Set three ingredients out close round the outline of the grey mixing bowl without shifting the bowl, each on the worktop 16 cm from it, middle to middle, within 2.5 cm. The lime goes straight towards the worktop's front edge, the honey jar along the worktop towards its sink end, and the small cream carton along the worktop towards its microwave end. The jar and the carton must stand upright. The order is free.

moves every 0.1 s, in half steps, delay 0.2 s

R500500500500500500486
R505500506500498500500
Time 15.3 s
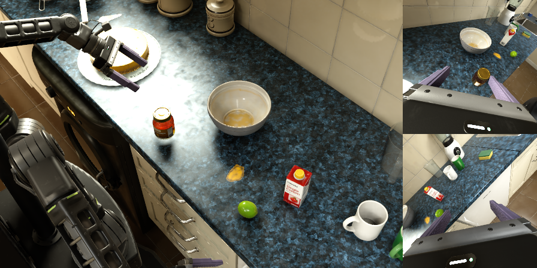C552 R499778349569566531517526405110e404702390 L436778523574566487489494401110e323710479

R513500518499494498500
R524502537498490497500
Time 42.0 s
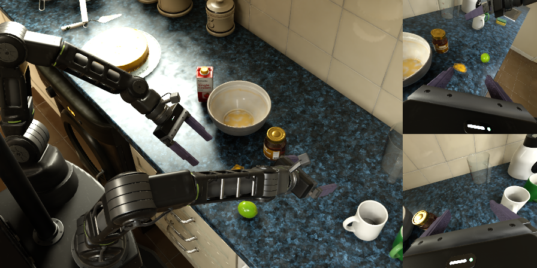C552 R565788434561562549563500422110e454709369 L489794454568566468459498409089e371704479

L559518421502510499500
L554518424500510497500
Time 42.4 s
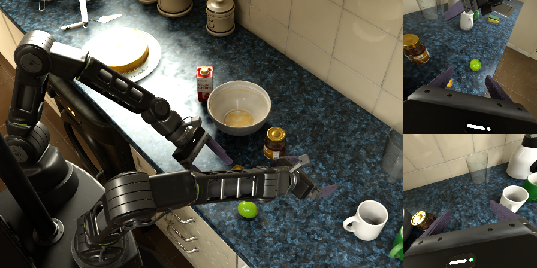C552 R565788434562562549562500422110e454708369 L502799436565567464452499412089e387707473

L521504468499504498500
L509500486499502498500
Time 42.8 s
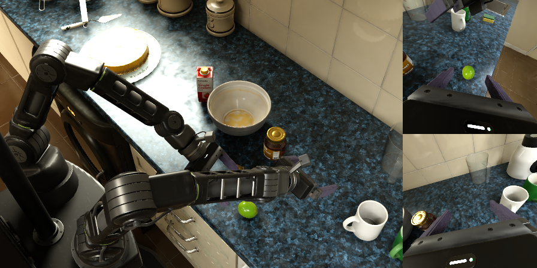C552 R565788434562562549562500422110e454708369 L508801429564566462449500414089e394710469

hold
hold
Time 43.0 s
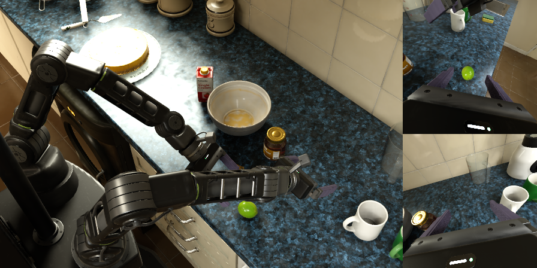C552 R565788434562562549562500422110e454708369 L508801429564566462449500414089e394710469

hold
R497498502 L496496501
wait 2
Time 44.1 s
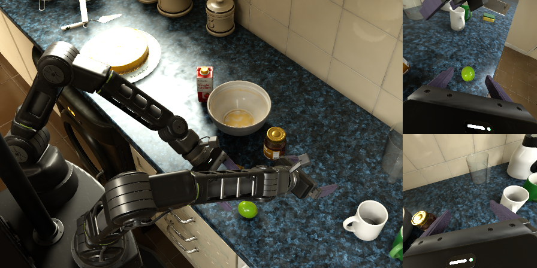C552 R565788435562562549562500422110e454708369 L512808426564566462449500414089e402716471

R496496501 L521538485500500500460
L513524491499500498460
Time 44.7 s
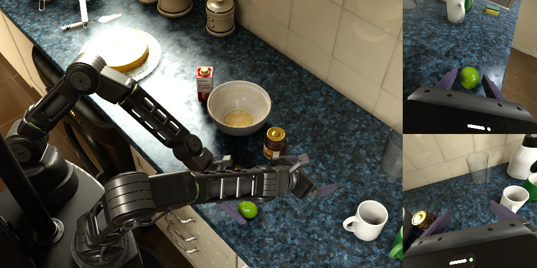C552 R564788435562562549562500422110e453708369 L519819423564566462449500414061e411724474

R497498500
hold
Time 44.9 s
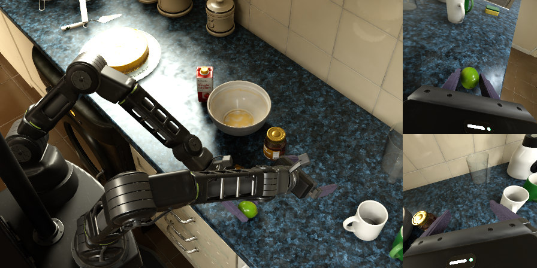C552 R564788435562562549562500422110e453708369 L519819423564567462449500414047e411724473

L497496500
L497488500
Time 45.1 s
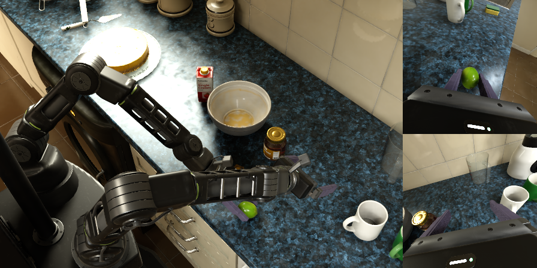C552 R564788435562562549562500422110e453708369 L519819423564567462449500414045e411724473

L497478500500500500493
L497464500499500498504
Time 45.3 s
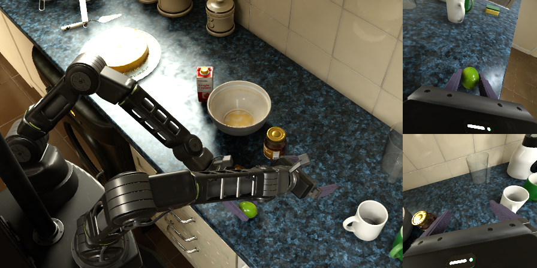C552 R564788435562562549562500422110e453708369 L519819422564567462449500414045e411723472

L497456500
L496462501
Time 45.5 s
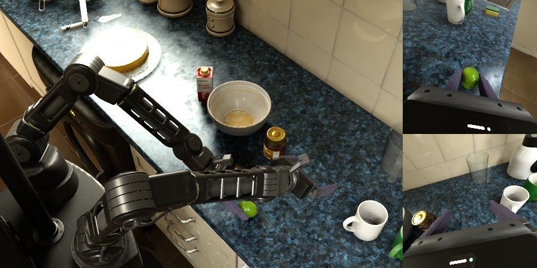C552 R564788435562562549562500422110e453708369 L519816422564566462449500414045e409721470

L497472500
L498486501
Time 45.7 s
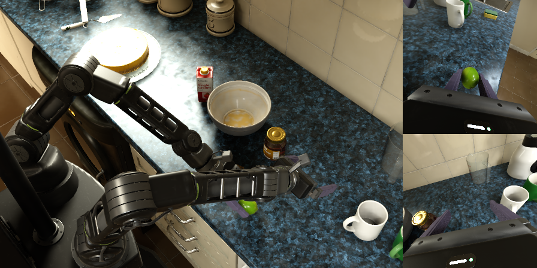C552 R564788435562562549562500422110e453708369 L519812422565566461449500414045e407718467

hold
L498498501
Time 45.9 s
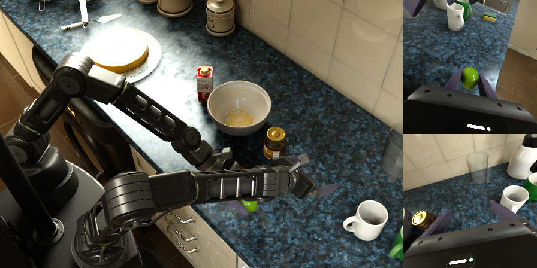C552 R564788435562562549562500422110e453708369 L519809422564566461449500414044e406718465

hold
hold
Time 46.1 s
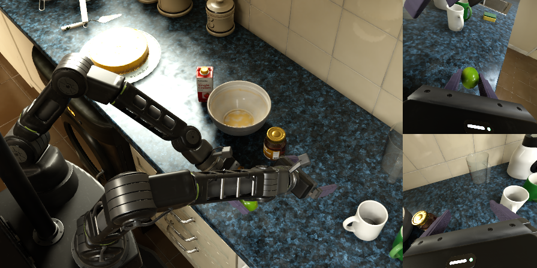C552 R564788435562562549562500422110e453708369 L519809423565566462449500414044e406718465

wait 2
L489496513500494500500
L480492527500488500500
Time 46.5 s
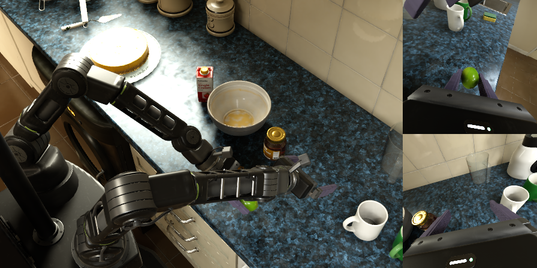C552 R564788435562562549562500422110e453708369 L519809422565566462449500414044e406718465

L468486548500482500500
L458482565500476500500
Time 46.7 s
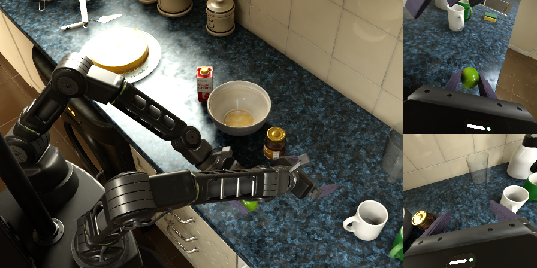C552 R564788435561562549562500422110e453708369 L518809424566566464452500412044e404716467

L451482579501470502500
L445482589501466502500
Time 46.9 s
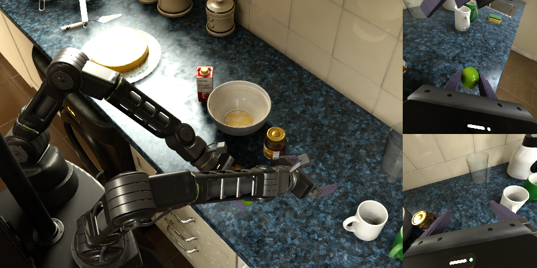C552 R564788435561562549562500422110e453708369 L514807430569566469459500409044e399713471

L441482592500464500500
L439488593500464500500
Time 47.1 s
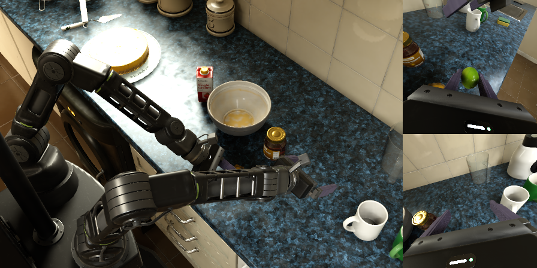C552 R564788435561562549562500422110e453708369 L509805440572566478470500405044e392710475

L440494595501464502500
L443500595501462502500
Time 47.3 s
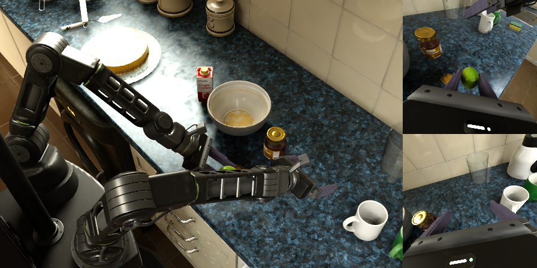C552 R564788435561562549562500422110e454708369 L502803450574566488484500401044e385708479

L448510596501462502500
L452524598500464500500
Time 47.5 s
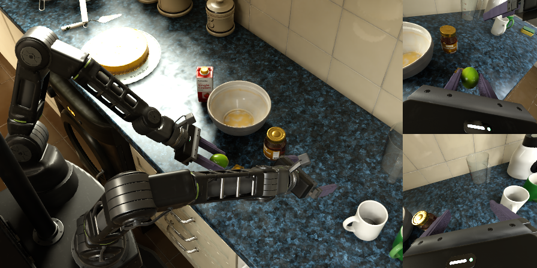C552 R564788435561562549562500422110e454708369 L496802460575566498497500400044e379706480

L461540590500470500500
L469550577500476500500
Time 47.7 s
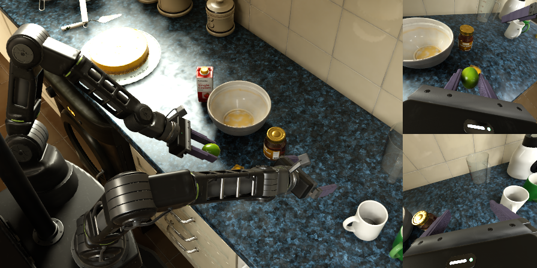C552 R564788435561562549562500422110e454708369 L490804471574567509512500401044e376706482

L481552548501486502500
L491546521
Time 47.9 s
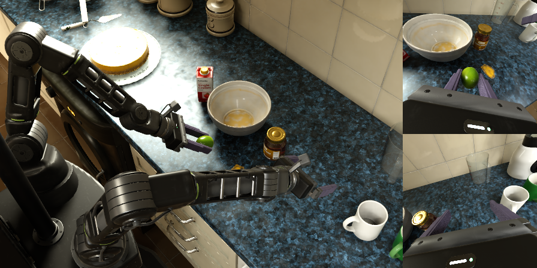C552 R564788435561562549562500422110e454708369 L487809481573567516522500402044e377707485

L494534505500498500500
L496520501
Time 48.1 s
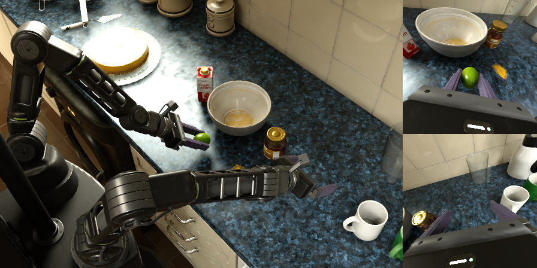C552 R564788435562562549562500422110e454708369 L485815485572567520526501403044e380709487

L497510500
hold
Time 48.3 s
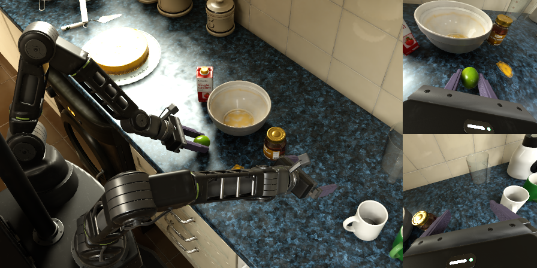C552 R564788435562562549562500422110e453708369 L485819485572567520527500404044e382710488

hold
L497498500500500500524
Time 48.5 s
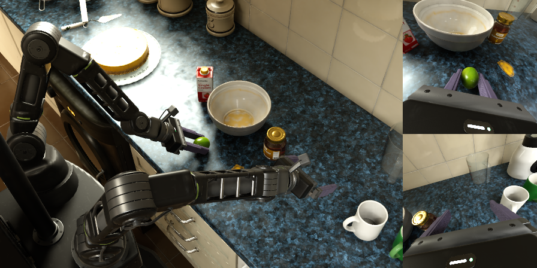C552 R564788435562562549562500422110e453708369 L485819485572567520527500404044e383710489

hold
hold
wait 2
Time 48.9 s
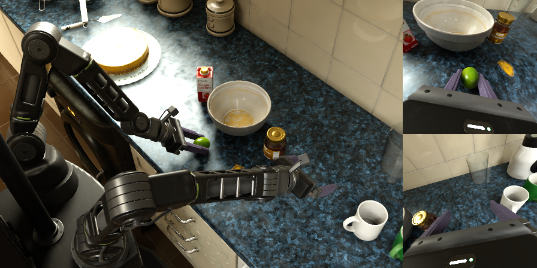C552 R564788435562562549562500422110e453708369 L485819485572567520527500404044e383710488

hold
hold
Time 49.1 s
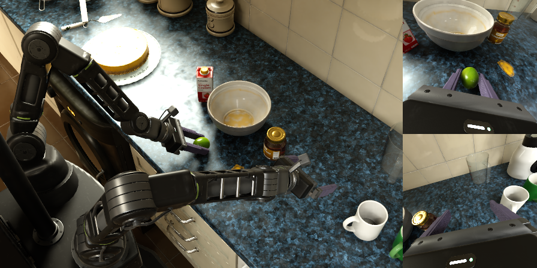C552 R564788435562562549562500422110e454708369 L485819485572567520527500404057e383710488

hold
hold
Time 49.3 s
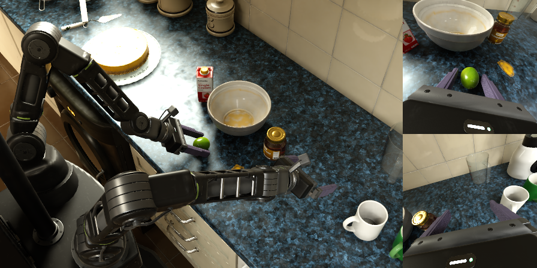C552 R564788435562562549562500422110e454708369 L485819485572567520527500404068e383710488

hold
L492486499
L483472497500500500540
L473452493500500500540
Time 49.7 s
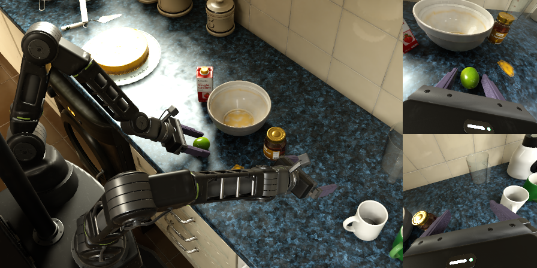C552 R564788435562562549562500422110e454708369 L485819485571567520527500404068e382709488

L463432490500500500540
L454418491500500500540
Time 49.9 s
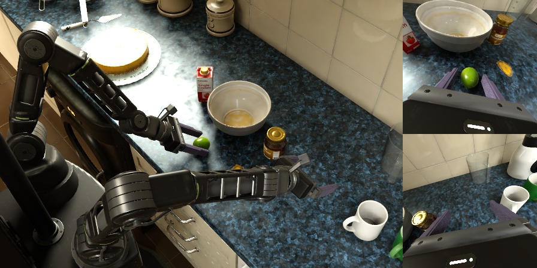C552 R564788435562562549562500422110e454708369 L482815485571567520527501404068e376707486

L451412491500500500539
L456414490
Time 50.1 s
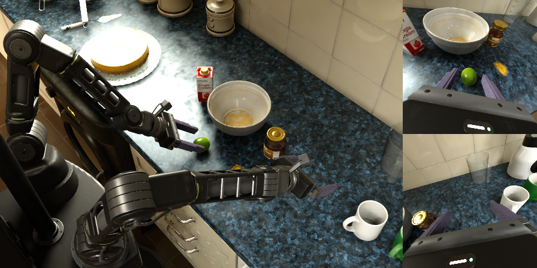C552 R564788435561562549562500422110e454708369 L478807483572567520527501404075e365704483

L460426489
L470446489
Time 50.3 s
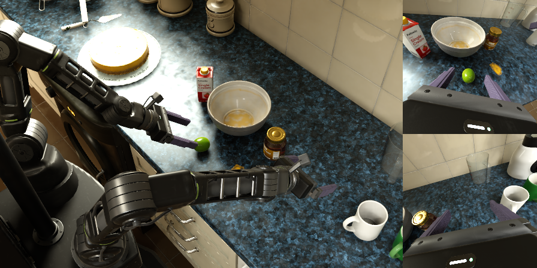C552 R564788435561562549562500422110e454708369 L473797482572566520527500404093e353703481

L481466494
L490484497
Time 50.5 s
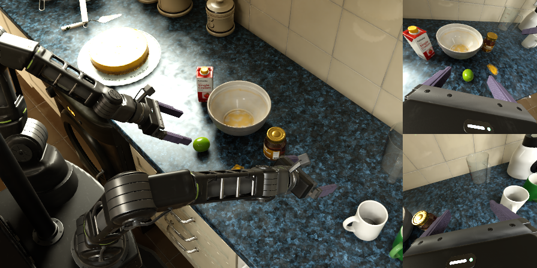C552 R564788435561562549562500422110e454708369 L469789481572566520526500404110e346703480

hold
hold
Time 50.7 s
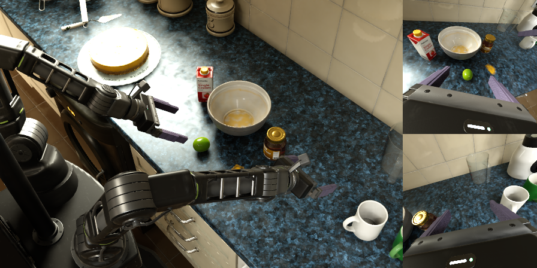C552 R564788435562562549562500422110e454708369 L468787481572567520527500404110e344703479

L498498501
hold
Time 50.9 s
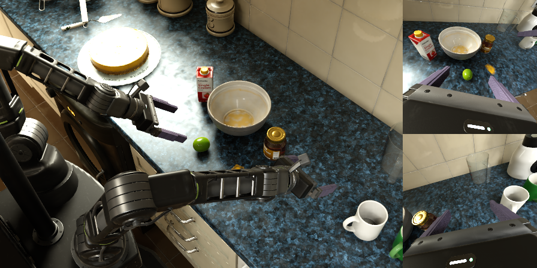C552 R564788435562562549562500422110e454708369 L468787480572567520527501404110e344703479

hold
hold
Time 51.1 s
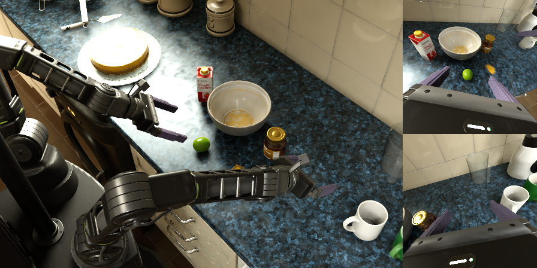C552 R564788435562562549562500422110e454708369 L468786481572567520527501404110e344703479

hold
hold
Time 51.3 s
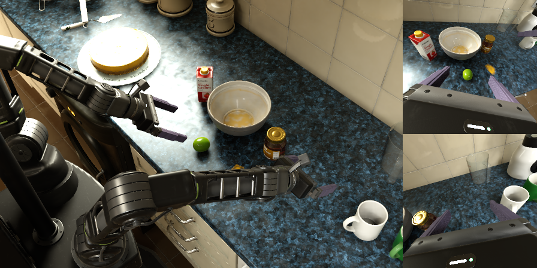C552 R564788435562562549562500422110e454708369 L468786481572567520527500404110e344703479

hold
hold
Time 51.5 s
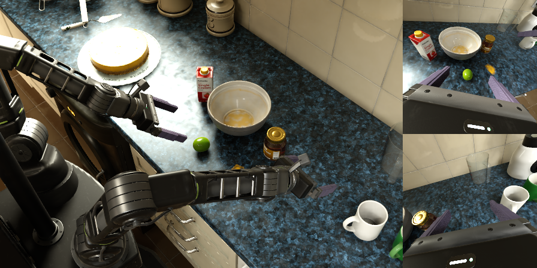C552 R564788435562562549562500422110e454708369 L468786481572567520527500404110e344703479

hold
hold
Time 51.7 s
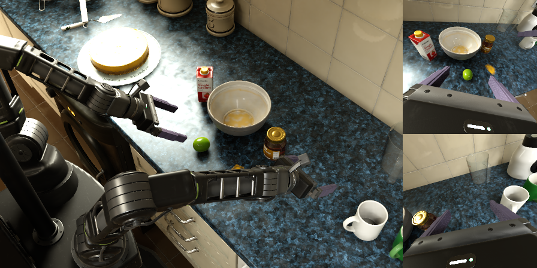C552 R564788435562562549562500422110e454708369 L468786481572567520527501404110e344703479

done
